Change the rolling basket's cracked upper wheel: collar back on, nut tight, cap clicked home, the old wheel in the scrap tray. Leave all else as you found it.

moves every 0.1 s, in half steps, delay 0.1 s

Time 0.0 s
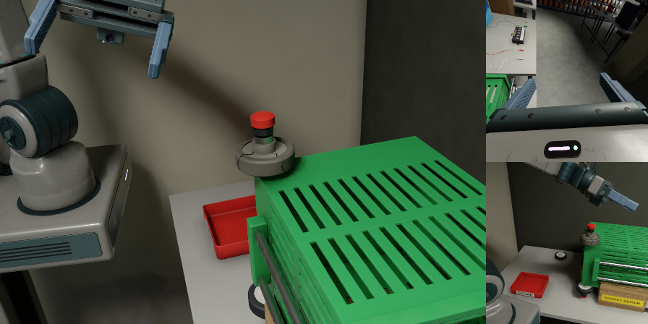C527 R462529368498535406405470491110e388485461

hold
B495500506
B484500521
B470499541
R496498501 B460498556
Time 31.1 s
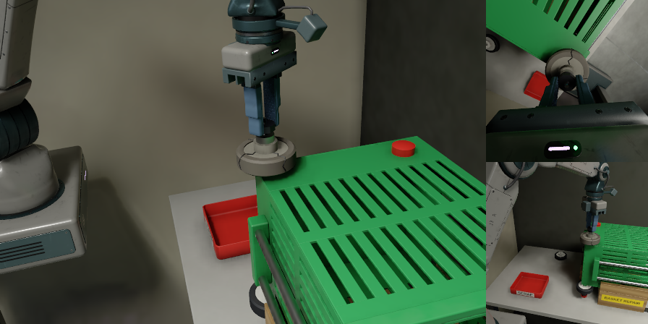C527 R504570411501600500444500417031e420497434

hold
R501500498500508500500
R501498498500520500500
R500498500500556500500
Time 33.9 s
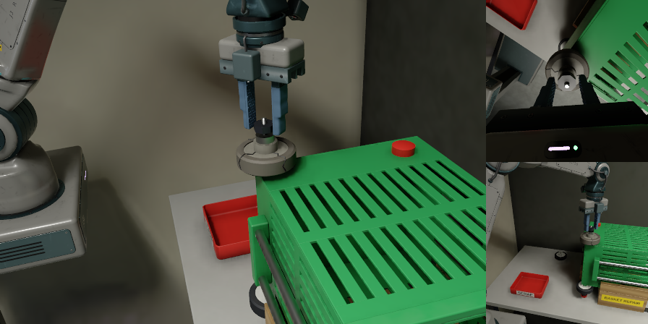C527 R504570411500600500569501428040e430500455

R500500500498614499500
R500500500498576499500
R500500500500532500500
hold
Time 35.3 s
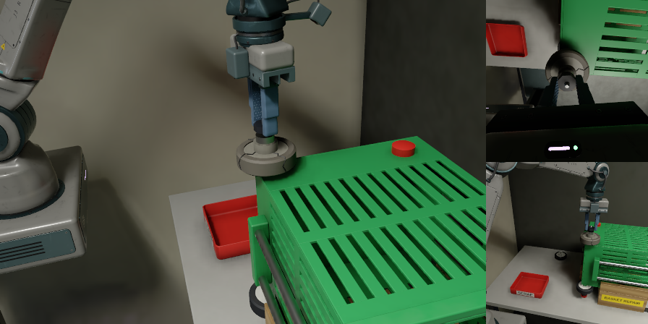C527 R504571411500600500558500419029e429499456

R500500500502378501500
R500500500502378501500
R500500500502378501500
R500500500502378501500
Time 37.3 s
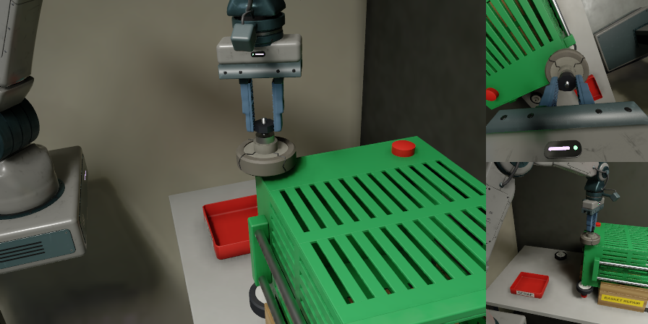C527 R504570411501600500400501491029e421497437

R500500500500378500500
R500500500499386502500
R500500500499418502500
R500500500500456500511
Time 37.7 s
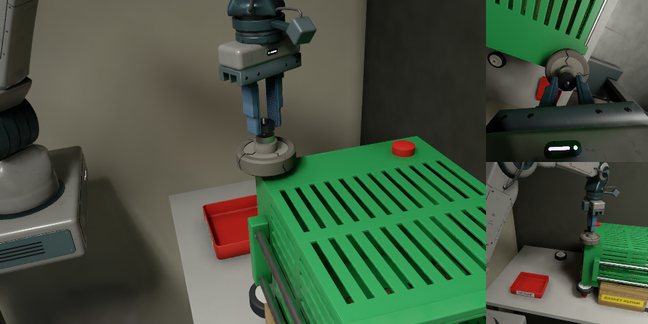C527 R504570411500600500437500423029e420497434

hold
hold
R500500500499506502500
R500500500499520502500
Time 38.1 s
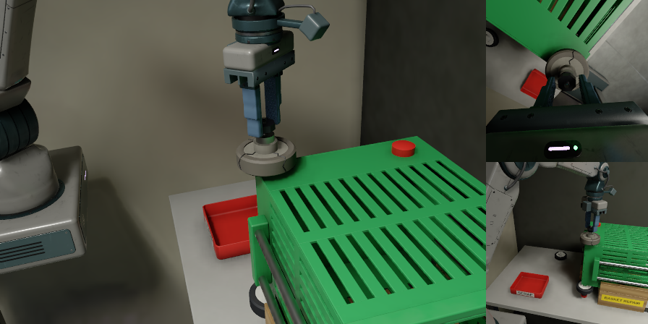C527 R504570411501600500446500416040e420497434

R500500500500556500500
R500500500500594500500
R500498500500616500500
R500500500500622500500
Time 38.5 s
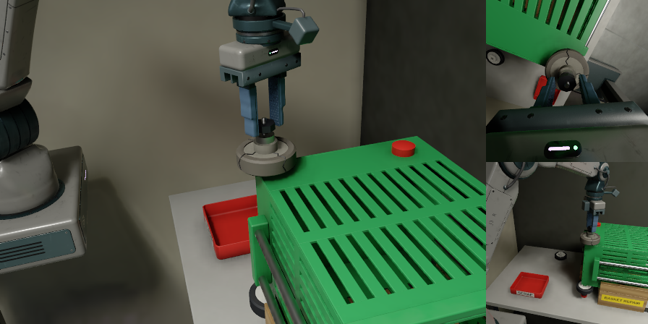C527 R504570411500600500415500448040e421497436

R500500500498622499500
R500500500498622499500
R500498500500622500500
R500500500500622500500
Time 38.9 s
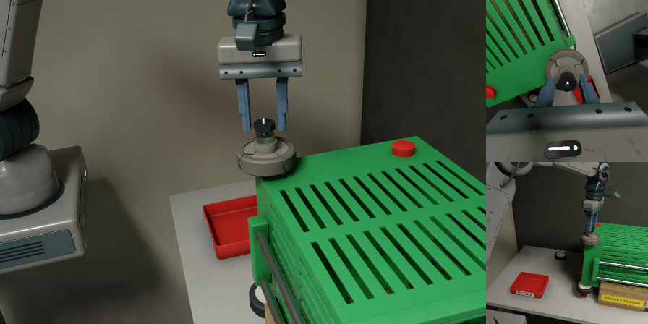C527 R504570411501600500404501529040e422497439

R500500500500622500500
R500500500499620502500
R500500500499620502500
R500500500500622500500
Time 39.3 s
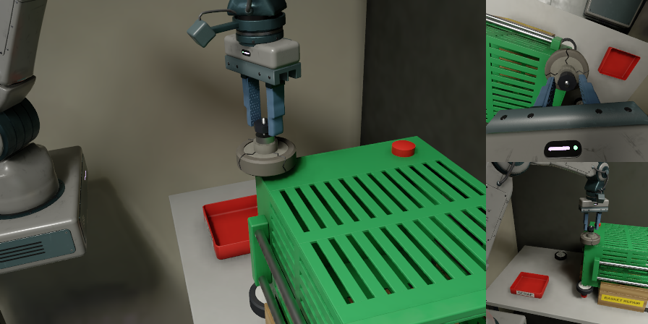C527 R504570411500600500457500590040e424497443

R499500502498622499500
R498500499498622499500
R500500500500622500500
R500500500500622500500
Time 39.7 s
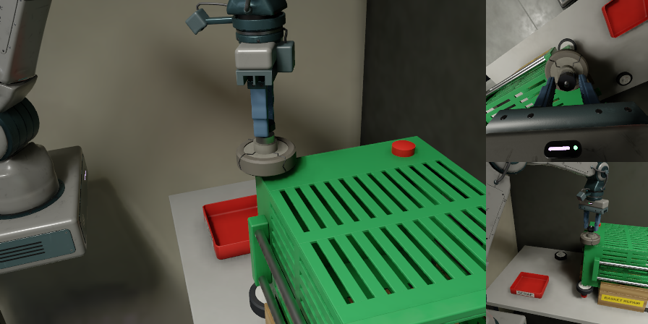C527 R504570411500600500538500592040e425497446

R500500500500620500500
R500500500500620500500
R500500500500622500500
R500498500500622500500
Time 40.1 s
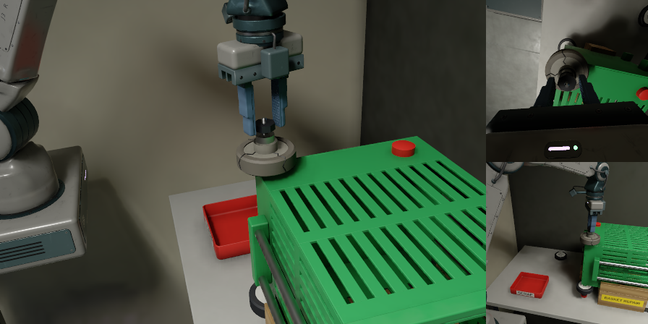C527 R504570411500600500594500534040e427498450

R500500500500622500500e513506527
R500500500500622500500
R500500500499622502500
R500500500499620502500
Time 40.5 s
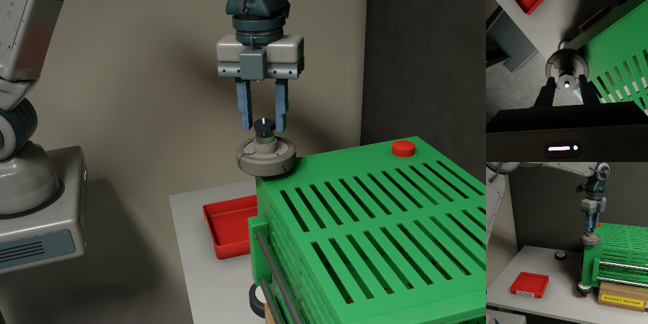C527 R504570411500600500588500452040e429499455

R500500500498620499500
R499500502498614499500
R500498500500576500500
R500500500500532500500
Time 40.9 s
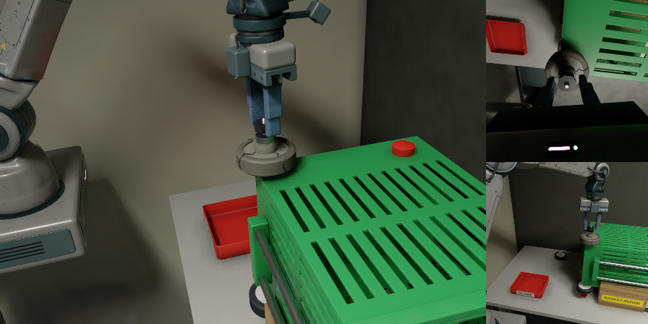C527 R504570411500600500528500404040e431501459

hold
R499500502500500500460
hold
hold
